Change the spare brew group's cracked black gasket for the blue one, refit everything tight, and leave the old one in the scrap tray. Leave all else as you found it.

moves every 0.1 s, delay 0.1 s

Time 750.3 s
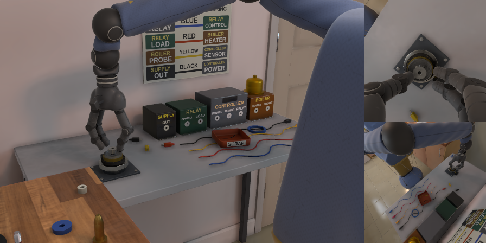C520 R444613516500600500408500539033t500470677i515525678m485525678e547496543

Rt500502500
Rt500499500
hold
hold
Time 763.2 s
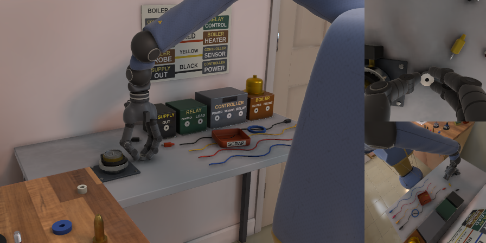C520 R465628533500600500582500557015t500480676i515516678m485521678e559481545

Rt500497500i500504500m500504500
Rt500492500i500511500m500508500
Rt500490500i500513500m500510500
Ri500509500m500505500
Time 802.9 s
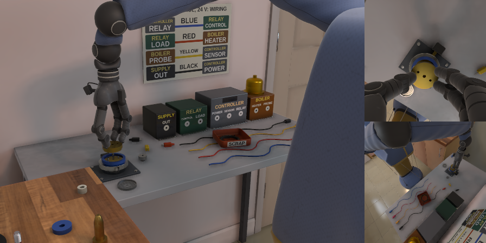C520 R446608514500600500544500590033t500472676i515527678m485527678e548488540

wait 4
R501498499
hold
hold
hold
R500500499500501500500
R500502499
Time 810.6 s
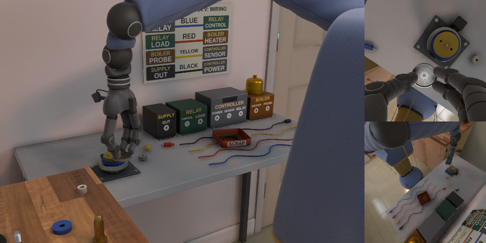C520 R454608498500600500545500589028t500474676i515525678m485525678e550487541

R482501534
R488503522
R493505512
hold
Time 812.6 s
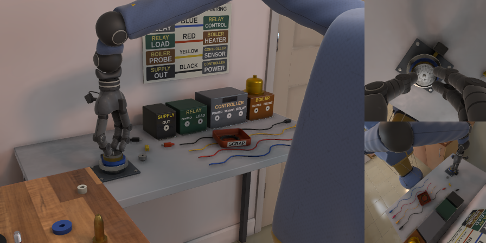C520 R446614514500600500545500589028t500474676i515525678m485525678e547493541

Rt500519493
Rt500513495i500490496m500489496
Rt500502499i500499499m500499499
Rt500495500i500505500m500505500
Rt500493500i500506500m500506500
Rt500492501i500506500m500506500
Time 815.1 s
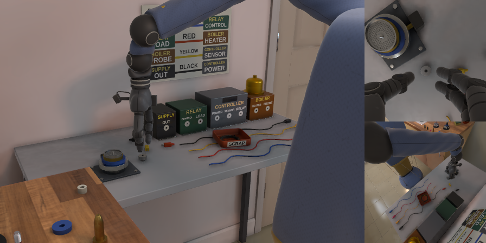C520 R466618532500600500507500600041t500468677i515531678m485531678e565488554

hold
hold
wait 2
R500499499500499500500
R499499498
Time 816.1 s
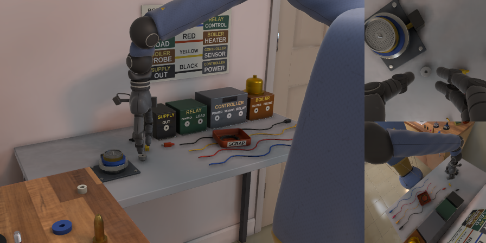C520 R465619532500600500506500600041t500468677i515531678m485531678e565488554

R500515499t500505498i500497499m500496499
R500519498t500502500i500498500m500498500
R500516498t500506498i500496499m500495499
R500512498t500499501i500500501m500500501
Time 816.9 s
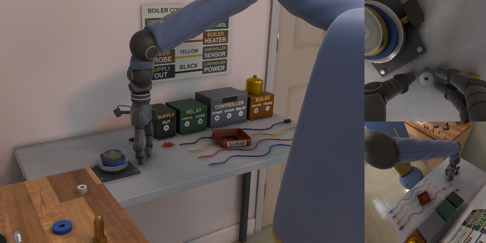C520 R466629532500600500506500600036t500470677i515529678m485529679e563494556

hold
Rt500505500i500494500m500494500
hold
Rt500505500i500494500m500494500
Rt500505500i500494500m500494500
Rt500505500i500494500m500494500
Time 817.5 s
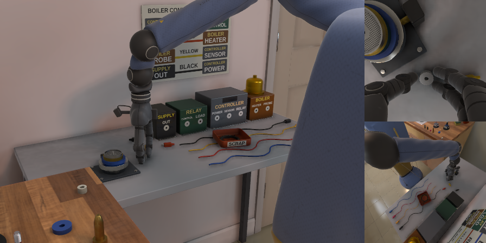C520 R466629532500600500506500600026t500475677i515524678m485524679e563494556

Rt500505500i500494500m500494500
Rt500505500i500494500m500493500
Rt500504499i500497499m500496499
Rt500511495i500492496m500492496
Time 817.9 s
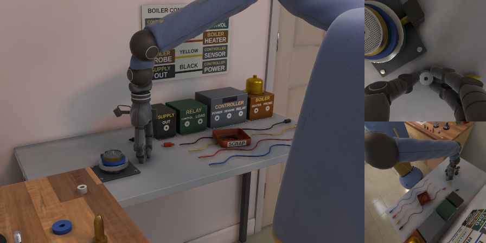C520 R466628532500600500506500600018t500478677i515519679m485518679e563494556

Rt500518492i500487494m500487494
Rt500520491i500485493m500485493
Ri500484494
hold
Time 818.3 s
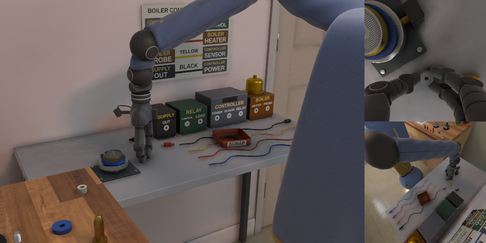C520 R466629532500600500506500600014t500481676i515518678m485516678e563494556

Rm500487495
hold
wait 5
R499495499
R499489499
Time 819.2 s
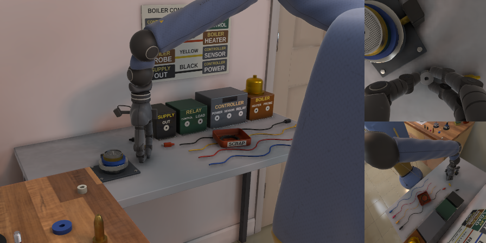C520 R466628532500600500506500600014t500481676i515518678m485516677e563494556

R500479499
R500467498500499500500
R495459493500497500500
R485457485500495500500e492475480
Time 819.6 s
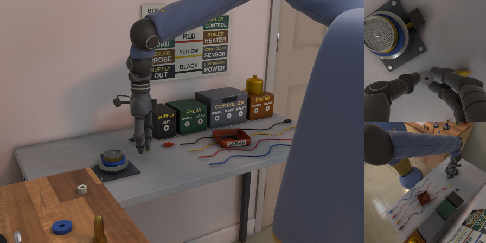C520 R465618532500600500505500600014t500481676i515518678m485516677e565489555

R475467475500495499500
R466482466501495499500
R464496464501495500500
R469502468500496500500
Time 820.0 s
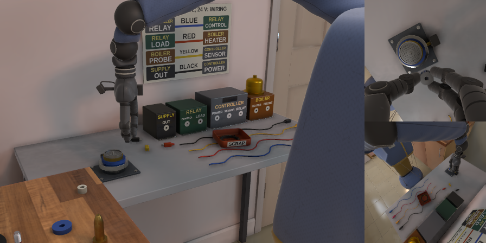C520 R454607521500600500498500600014t500481676i515518678m485516677e558481544

R478504477
R487507486500499501500
R495506494
R499503498
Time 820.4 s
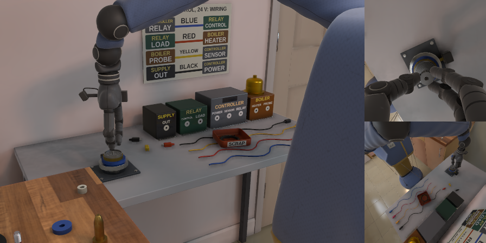C520 R446610513500600500495500600014t500481676i515518678m485516677e548484537

hold
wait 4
R501498500
hold
hold
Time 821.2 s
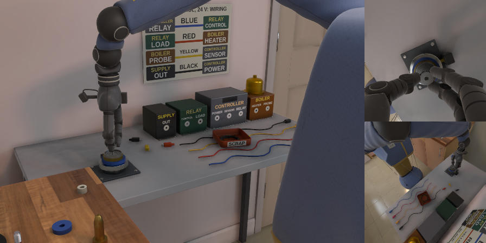C520 R446611513500600500494500600014t500481676i515518678m485516677e548485537

R501499499
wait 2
R500503499
R501506498
R501506498
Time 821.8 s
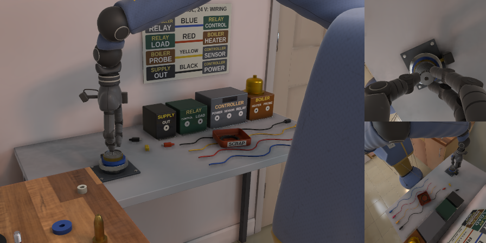C520 R446611513500600500494500600014t500481676i515518678m485516677e548485537

R501504499
R500504499
R500503499500504500500
R500502499500522500500
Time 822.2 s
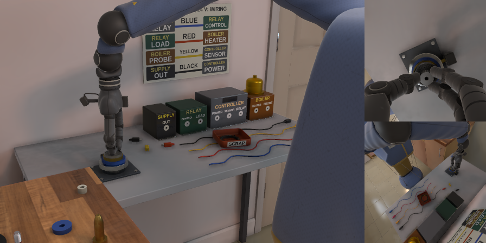C520 R446614512500600500494500600014t500481676i515518678m485516677e547486538

R500500500500541500500
R499500500500552500500
R499501500500554500500
R500501501500554500500i500483493m500488496
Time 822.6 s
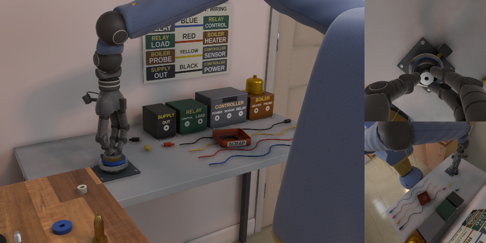C520 R446614512500600500542500591013t500481676i515518678m485516677e547493541

R500501501500553500500
R500501501500552499500
R500501501500552499500
R501501501501543500500
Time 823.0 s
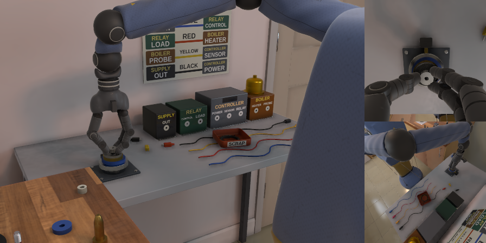C520 R445614513500600500593500536013t500481676i515518678m485516678e547502546

R501501501501523500500
hold
hold
R501499500t500515494i500487495m500491497e499494496
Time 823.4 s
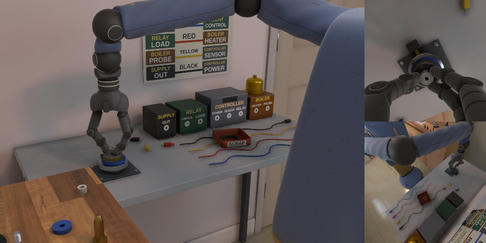C520 R445614513500600500600500498013t500481676i515518678m485516678e547506548

R501497500t500506498i500495498m500496499e499489494
Rt500499500i500501500m500501500e498492495
R500497500t500498500i500502500m500502500
Rt500497500i500503500m500503500
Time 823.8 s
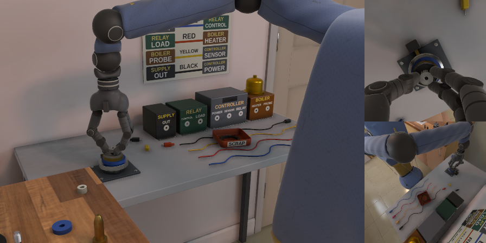C520 R445614513500600500600500498016t500479676i515518678m485516678e547503546

R501498499t500497500i500504500m500504500
R505497491t500495500i500505500m500507500e500493497
R509497486t500497500m500507499e503481494
R514497503i500502500m500504500e510478499
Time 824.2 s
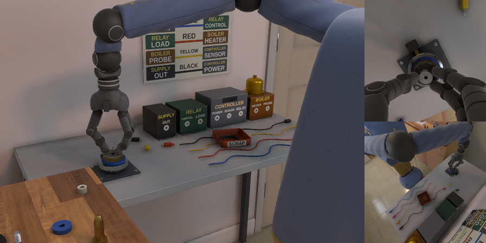C520 R446613512500600500600500498024t500475677i515523678m485521678e547501546

R515499524e516488509
R503500531
R490501522t500511498
R479499505
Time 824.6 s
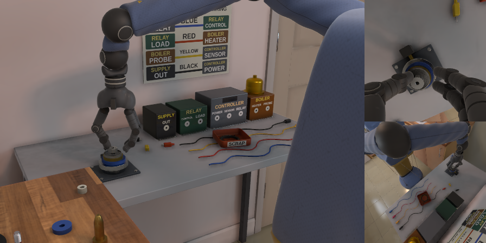C520 R449613518500600500600500498033t500469677i515525678m485525678e551495546

R477499491t500502500
R484499473t500499500
R494499461
R506500466m500487497
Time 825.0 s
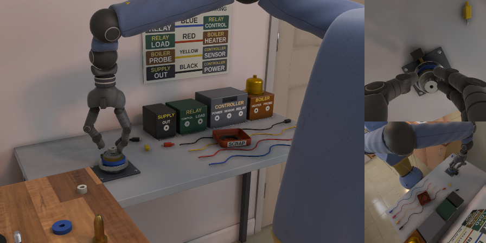C520 R442613516501600500600499498033t500475676i515525678m485536680e545496541

R516500476
R522500495i500491498m500498499
R523499509i500497499m500501500
R516499524i500499500
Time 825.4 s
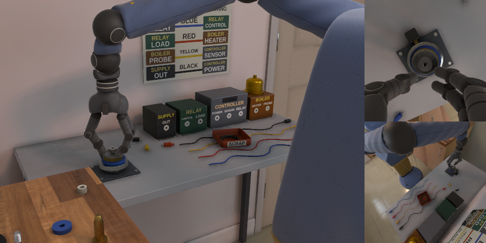C520 R447613507500600501600500498028t500474676i515525678m485524677e547496542

R506499532
R495500535t500508498
R486501523t500514497
R479499505t500509498
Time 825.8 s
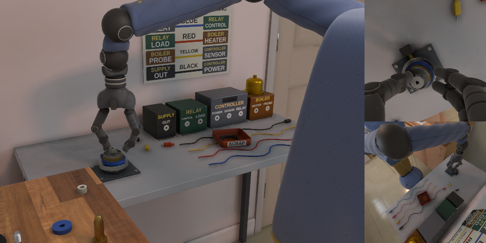C520 R449613517500600500600500499034t500468677i515525678m485525678e551496547

R477498490t500502500
R485499473t500499501e482501482
R494499461
R506499466m500488498
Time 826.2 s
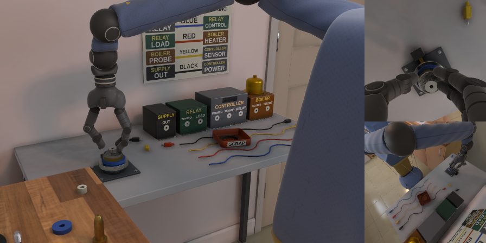C520 R442613516501600500600499498032t500475676i515525678m485535680e545497541

R516499477t500499500m500493499
R522500495i500491498m500498500
R523500509i500497499
R516499524m500501500
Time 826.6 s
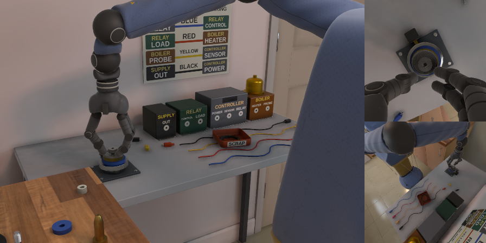C520 R447613507500600501600500498028t500474677i515525678m485524678e547496542

R506499533i500501500
R495500535t500508498m500501500
R486501523t500514497
R479499505t500508498
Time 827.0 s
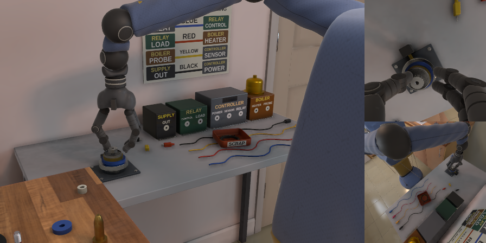C520 R449613518500600500600500499034t500468678i515525678m485525678e551496547

R477498490t500502500
R485499473t500499500
R494499460t500498501
R506499465m500488497
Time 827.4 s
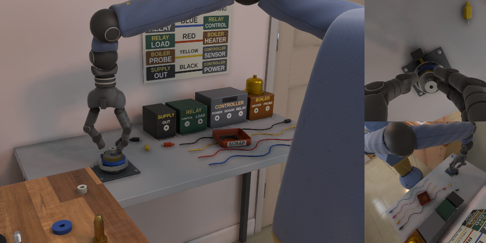C520 R442613516501600500600499498033t500475676i515525678m485535680e545497541

R516499478i500493499m500494499
R523500496i500490498m500498500e515497514
R523499509i500496500m500500501
R515499524i500499500
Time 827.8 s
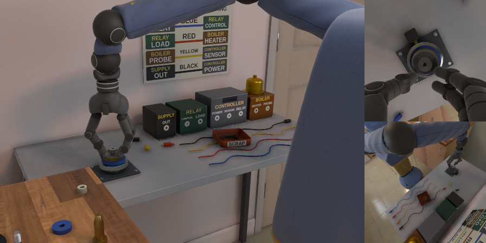C520 R447613507500600501600500498029t500473677i515526678m485524678e547496543

R506499532i500501500
R495500535t500508498
R486501523t500514497
R479499505t500509498
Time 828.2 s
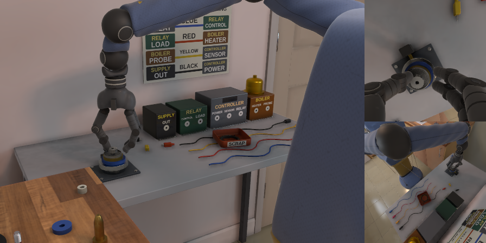C520 R449613518500600500600500498034t500468678i515525678m485525678e551496547

R477498490t500502500
R485499473t500499500
R494499460m500495498
R506500466t500498500m500488497
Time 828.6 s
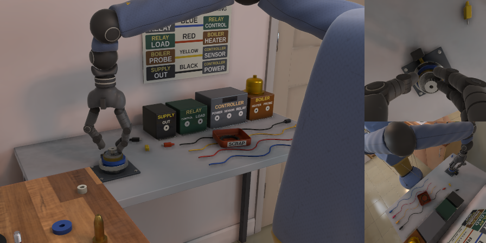C520 R442613516501600500600499498032t500475676i515525678m485535681e545497541

R516500477m500494498
R523500496i500491498m500498500
R523499509i500496499m500501500
R515498524i500499500
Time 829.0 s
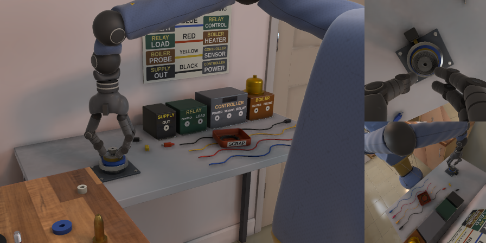C520 R447614507500600501600500498029t500474676i515526678m485524678e547497543

R506499532e511499510
R495500535t500508498
R486501523t500514497
R479499506t500509498
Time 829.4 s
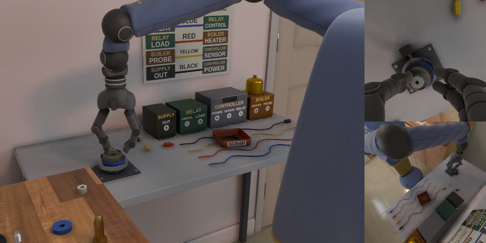C520 R449613517500600500600500498034t500468677i515525678m485525678e551496547

R477498491t500502500
R485499473t500499501
R494500460m500495499
R506500465m500487498
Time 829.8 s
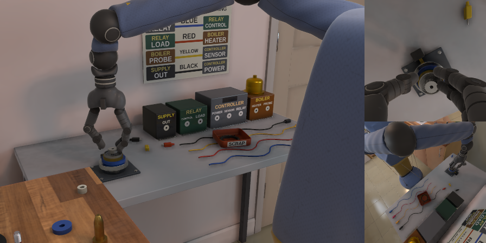C520 R442613516501600500600499498032t500475676i515525678m485536680e545497541

R516499477t500499500
R522499496i500491498m500498500
R523499509m500501500
R516499524i500499500
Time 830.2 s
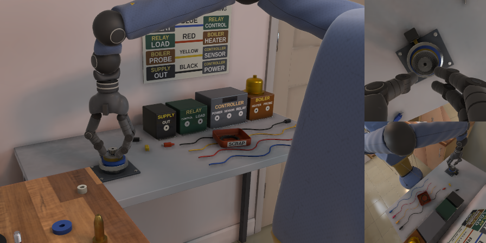C520 R447614507500600501600500498028t500474677i515525678m485523678e547497543

R506499530i500501500
R493501521t500508498
R484501498t500514497
R485499489t500511498
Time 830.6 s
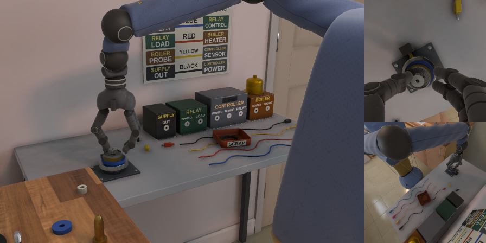C520 R449614515500600500600500498036t500467678i515525678m485525678e550497547

Rt500507499
Rt500500501
Rt500497501
R501500498t500496501
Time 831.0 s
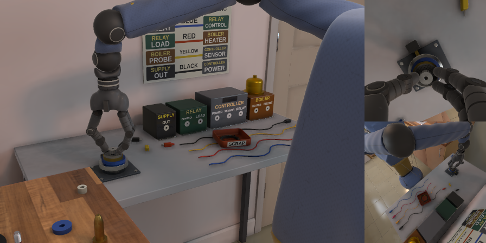C520 R445614513500600500600500498025t500477676i515525678m485525678e547498544

R504499490e500498499
R509499486t500499500
R514498503
R515499524
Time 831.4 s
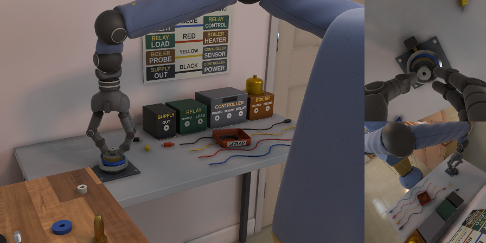C520 R447614510500600500600500498029t500473677i515525678m485525678e547496544

R503500531
R489501522t500511497
R479500505t500507498
R477499491t500502499
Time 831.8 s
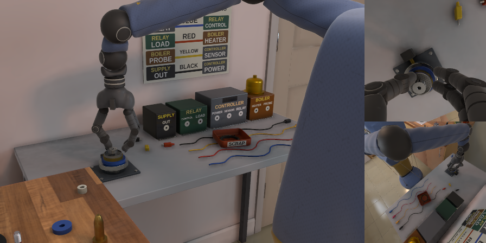C520 R447614520500600500600500498030t500473677i515525678m485525678e550497546

R484499474t500499500
R493499461t500499501m500494499
R506499466m500487498
R516499476i500493499
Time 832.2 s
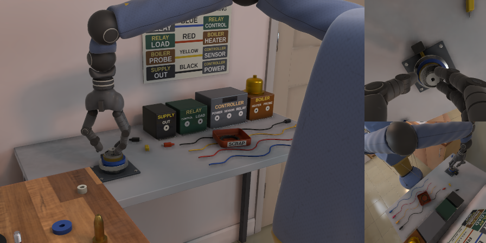C520 R442614512501600501600499498034t500474676i515532679m485530679e544498540

R523499495i500490498m500498500
R523499509i500496499m500501500
R516499525i500499500
R506499531i500501500
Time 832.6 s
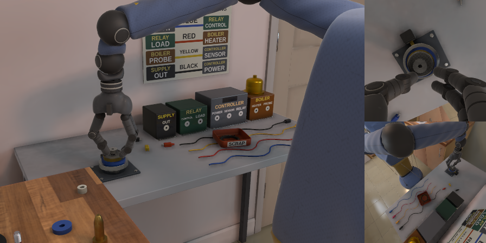C520 R449614508500600501600500498028t500473677i515524678m485524678e549497545

R493500521t500508498e496501497
R484501498t500514497
R485499489t500512497
hold
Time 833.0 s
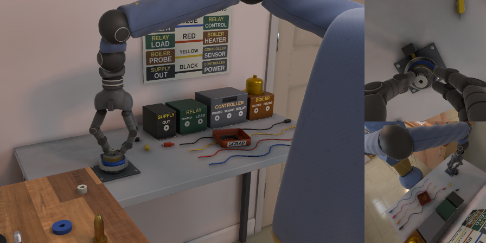C520 R447614515500600500600500498030t500472677i515525678m485525678e548497545

Rt500499500
hold
Rt500496501
Rt500498501
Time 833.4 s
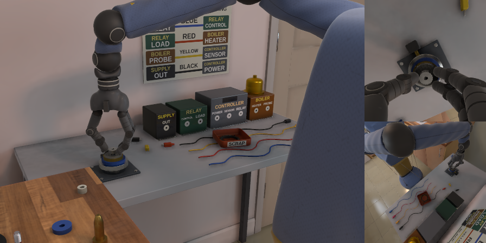C520 R445614513500600500600500498027t500475676i515525678m485525678e547497543

R500499498
hold
hold
R500499499
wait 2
Rt500506500i500495500m500495500
R500500499
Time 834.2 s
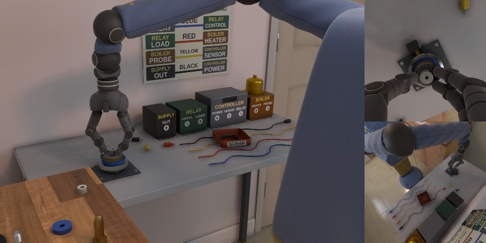C520 R445614513500600500600500498029t500473677i515525678m485525678e547497543

Rt500506500
Rt500506500i500495500m500495500
Rt500501499i500495500m500501500
Rt500507498i500496499m500497499
